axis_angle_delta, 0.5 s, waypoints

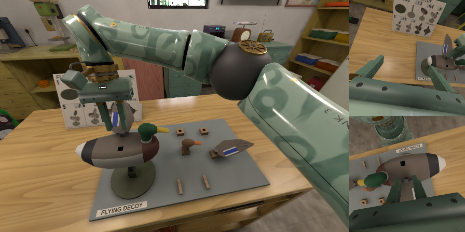R 461 102 247, -26 0 -97, -1 100 0, 28. L 351 369 376, 66 -9 -75, -8 -100 5, 110. Base. Head -9 40. Camera 192 -13 486, 76 -12 -64, -16 -99 0

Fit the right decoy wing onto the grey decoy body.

right position: 0.7 -7.9 5.1; rotation: 0.09 0.10 -0.99 22.0
left position: 0.0 0.0 0.0
base: 0.0 0.0 0.0
head: 0.2 0.1
